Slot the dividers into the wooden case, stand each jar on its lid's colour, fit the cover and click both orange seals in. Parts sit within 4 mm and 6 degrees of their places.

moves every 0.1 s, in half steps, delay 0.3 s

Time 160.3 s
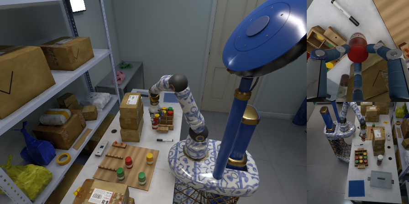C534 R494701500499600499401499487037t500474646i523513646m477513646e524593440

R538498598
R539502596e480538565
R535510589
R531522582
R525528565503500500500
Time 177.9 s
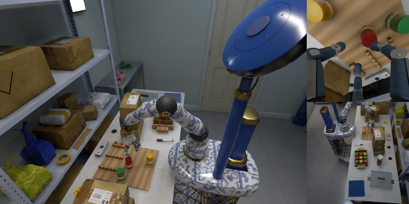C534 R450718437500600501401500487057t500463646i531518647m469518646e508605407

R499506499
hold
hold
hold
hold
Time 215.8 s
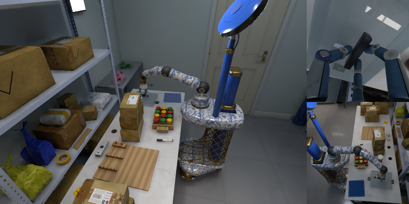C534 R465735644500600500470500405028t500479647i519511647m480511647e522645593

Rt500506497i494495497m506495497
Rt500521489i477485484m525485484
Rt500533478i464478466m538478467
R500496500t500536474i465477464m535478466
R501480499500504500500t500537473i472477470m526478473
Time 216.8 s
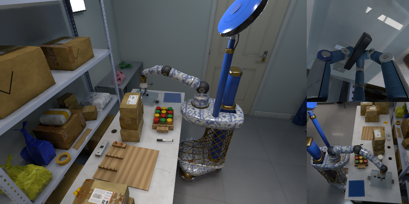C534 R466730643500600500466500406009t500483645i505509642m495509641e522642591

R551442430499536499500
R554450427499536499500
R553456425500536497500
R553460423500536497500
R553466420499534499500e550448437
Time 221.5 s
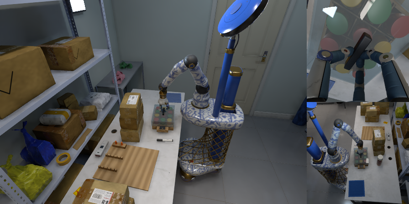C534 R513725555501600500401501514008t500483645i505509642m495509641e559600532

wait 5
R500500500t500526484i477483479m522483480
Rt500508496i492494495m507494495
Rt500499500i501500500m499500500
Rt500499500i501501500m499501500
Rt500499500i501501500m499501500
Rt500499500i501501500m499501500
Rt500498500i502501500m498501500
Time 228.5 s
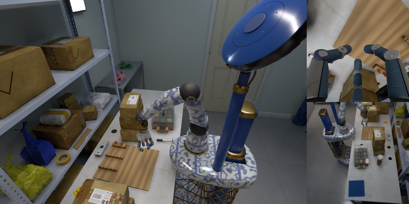C534 R475706436501600499402501519030t500477647i520511647m480512647e535593416

R449508542500538500500
R450512544501538501500e439538484
R452516542501536501500
R453518541501536501500
R453520541501536501500
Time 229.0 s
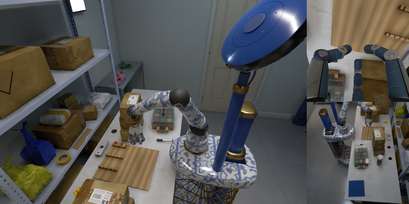C534 R462705447501600499415502552030t500477647i520511647m480512647e524599414

R453522541501536501500
R453522541499536501500
R453522541499536501500
R455524539501538501500
R456526538501538501500
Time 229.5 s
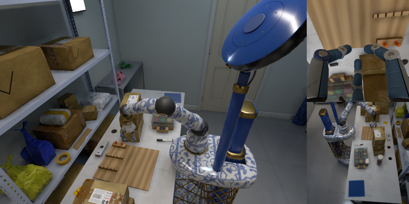C534 R449710458501600500438501578030t500477647i520511647m480512647e507610413

R456530538501536501500e456550518
R456532538500536503500e459552518
R457534537500536503500
R463540534501536501500
R467546530501536501500
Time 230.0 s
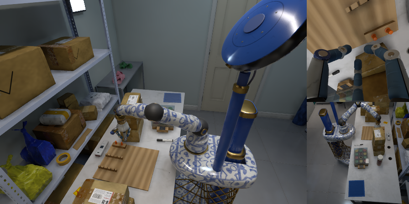C534 R436718469502600499469501595030t500477647i520511647m480512647e493623419

R476544521501532504500
R486538511501524504500
R494520506501514501500
R499506501
hold
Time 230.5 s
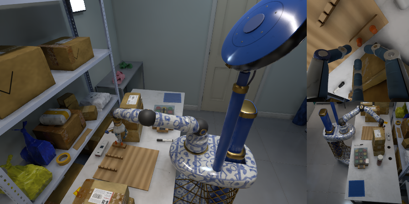C534 R428730477500600500502500600030t500477647i520511647m480512647e484637425

hold
R501510501
R503520503
R501528501
R501530499
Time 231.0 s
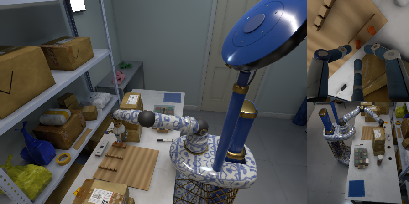C534 R427732477500600500506500600030t500477647i520511647m480512647e483639426

R500524500
R501516501
hold
R500502500
hold
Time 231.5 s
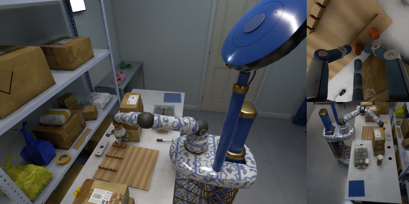C534 R427739478500600500506500600030t500477647i520511647m480512647e482642427

hold
Rt500503500i497499500m502498500
Rt500505500i496498500m504497500
Rt500505500i496497500
Rt500505500i496497500m505498500
Rt500505500i495497500m505498500
Rt500505500i495498500m505498500
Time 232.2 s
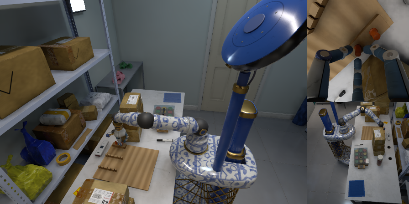C534 R427739478500600500506500600024t500480647i518510647m482510647e482643427

Rt500505500i495497500m505497500
Rt500505500i495497500m505497500
Rt500501500i499499500m505497500
Rt500502499i497498498m502499499
Rt500508496i490494494m509495494
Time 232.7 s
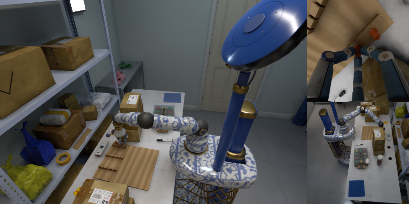C534 R427739478500600500506500600011t500487647i512507647m489507647e482643427

Rt500514492i483490489m515491489
R500496500t500513493i484491490m514491491
R500478500t500512494i485491491m513492492
R504458499e509480492
R521444493e517464480
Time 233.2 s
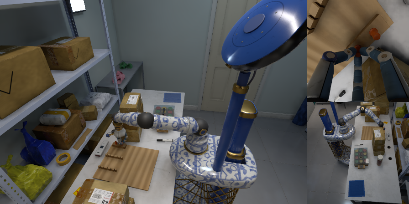C534 R427739478500600500506500600007t500489646i511506647m491506646e482643427

R540438486500502500500e528448472
R568446483t500512494i484490490m514491491e540438463
R591460484499502499500t500514493i482489489m516490490e548434461
R602472484499502499500t500515492i481488487m518489488
R606480488t500516491i480488486m519489487
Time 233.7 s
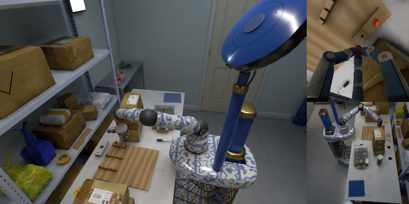C534 R434726476499600500507500600007t500489646i510506647m491506646e486635423

R609486499500502497500
R609490511e542454495
R603490530500502497500e531462509
R596492549
R589492567501502499500
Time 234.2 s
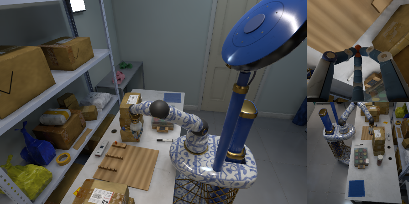C534 R462720473499600500508500600007t500489646i510506646m491506646e500616415

R580494575
R574496581500502497500
R570496585500504497500e488500562
R569500587e485506565
R569508584
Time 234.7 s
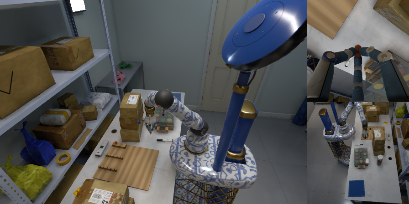C534 R487718489499600500510500600006t500489646i510506646m491506646e506607425

R563520578501502499500
R555528570t500514492i484489489m516491489
R536534548t500515492i482488488m518490488
R521534527t500516491i481487487m519489487
R510520513
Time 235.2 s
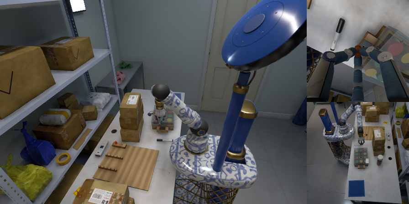C534 R505721511500600499512501599007t500489646i510506646m491506646e503608445

Rt500514492i483489489m516490489
Rt500511494i486491492m513492492
hold
R499500499
R500504497506500500500t500512494i486490491
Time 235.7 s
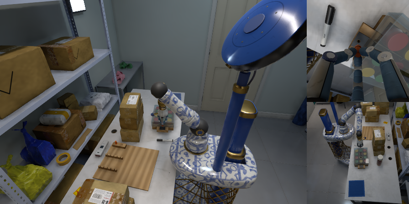C534 R509727517500600500512500599007t500489646i510506646m491506646e501612455

R499508496510500499500
R499510496511500497500
R499510496511500497500e493504482
R499510496511500500500e494502483
R500510497508500500500
